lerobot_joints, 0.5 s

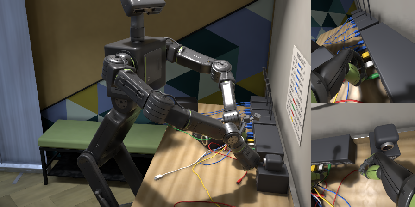R joints 77 31 -105 70 -77 32 -128, 568 -69 55, -30 63 -72, 92 -2 -40, 0, tips 10 46 124, 22 48 123, 7 44 68, -10 41 61, -22 40 55. L joints 77 3 -114 64 -111 100 2, 520 114 30, 30 11 -95, 30 -95 -2, 0, tips 17 -37 106, 20 -53 108, 6 -43 68, -10 -40 60, -21 -40 54. Torso joints 462. Base. Camera 845 -1393 794, -44 83 -35, 89 46 0
{"right_j1.pos": 76.7, "right_j2.pos": 30.6, "right_j3.pos": -104.8, "right_j4.pos": 70.4, "right_j5.pos": -77.4, "right_j6.pos": 32.4, "right_j7.pos": -127.9, "right_grip.pos": 0, "right_thumb_x.pos": 9.7, "right_thumb_y.pos": 46.4, "right_thumb_z.pos": 123.7, "right_index_x.pos": 22.1, "right_index_y.pos": 47.8, "right_index_z.pos": 122.8, "right_middle_x.pos": 6.6, "right_middle_y.pos": 44.0, "right_middle_z.pos": 68.2, "right_ring_x.pos": -9.6, "right_ring_y.pos": 41.2, "right_ring_z.pos": 60.6, "right_little_x.pos": -21.5, "right_little_y.pos": 39.9, "right_little_z.pos": 54.8, "left_j1.pos": 77.4, "left_j2.pos": 2.6, "left_j3.pos": -113.6, "left_j4.pos": 64.1, "left_j5.pos": -111.4, "left_j6.pos": 99.9, "left_j7.pos": 1.6, "left_grip.pos": 0, "left_thumb_x.pos": 17.4, "left_thumb_y.pos": -37.2, "left_thumb_z.pos": 105.6, "left_index_x.pos": 20.2, "left_index_y.pos": -52.5, "left_index_z.pos": 107.6, "left_middle_x.pos": 6.4, "left_middle_y.pos": -43.5, "left_middle_z.pos": 67.7, "left_ring_x.pos": -9.7, "left_ring_y.pos": -39.9, "left_ring_z.pos": 59.8, "left_little_x.pos": -21.3, "left_little_y.pos": -39.7, "left_little_z.pos": 54.4, "t1.pos": 461.9, "forward.pos": 0.0, "left.pos": 0.0, "turn_left.pos": 0.0}

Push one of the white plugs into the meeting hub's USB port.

{"right_j1.pos": 76.4, "right_j2.pos": 30.3, "right_j3.pos": -104.4, "right_j4.pos": 69.5, "right_j5.pos": -76.7, "right_j6.pos": 33.0, "right_j7.pos": -129.0, "right_grip.pos": 0, "right_thumb_x.pos": 11.4, "right_thumb_y.pos": 46.8, "right_thumb_z.pos": 124.2, "right_index_x.pos": 21.1, "right_index_y.pos": 47.7, "right_index_z.pos": 122.8, "right_middle_x.pos": 5.9, "right_middle_y.pos": 44.0, "right_middle_z.pos": 69.2, "right_ring_x.pos": -9.6, "right_ring_y.pos": 41.3, "right_ring_z.pos": 60.6, "right_little_x.pos": -21.3, "right_little_y.pos": 39.9, "right_little_z.pos": 54.7, "left_j1.pos": 77.0, "left_j2.pos": 1.4, "left_j3.pos": -113.1, "left_j4.pos": 59.7, "left_j5.pos": -110.7, "left_j6.pos": 99.9, "left_j7.pos": 0.1, "left_grip.pos": 0, "left_thumb_x.pos": 19.1, "left_thumb_y.pos": -48.2, "left_thumb_z.pos": 99.7, "left_index_x.pos": 21.1, "left_index_y.pos": -40.5, "left_index_z.pos": 100.6, "left_middle_x.pos": 6.4, "left_middle_y.pos": -44.5, "left_middle_z.pos": 62.9, "left_ring_x.pos": -9.7, "left_ring_y.pos": -41.9, "left_ring_z.pos": 55.8, "left_little_x.pos": -21.6, "left_little_y.pos": -41.8, "left_little_z.pos": 50.5, "t1.pos": 461.8, "forward.pos": 0.2, "left.pos": 0.1, "turn_left.pos": 0.0}
